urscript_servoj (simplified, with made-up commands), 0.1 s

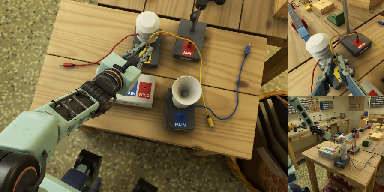R joints -39 17 -24 139 31 -26 -7, 549 67 130, 78 -9 -62, -13 -99 -3, 12. Torso joints 313. Base. Camera 256 -83 1025, 19 10 -98, 46 -89 0
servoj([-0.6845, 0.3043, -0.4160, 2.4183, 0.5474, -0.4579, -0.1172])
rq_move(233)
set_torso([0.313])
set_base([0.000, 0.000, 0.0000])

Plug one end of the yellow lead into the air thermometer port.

servoj([-0.6517, 0.3806, -0.3629, 2.4155, 0.4974, -0.5157, -0.0310])
rq_move(255)
set_base([0.000, 0.000, 0.0001])
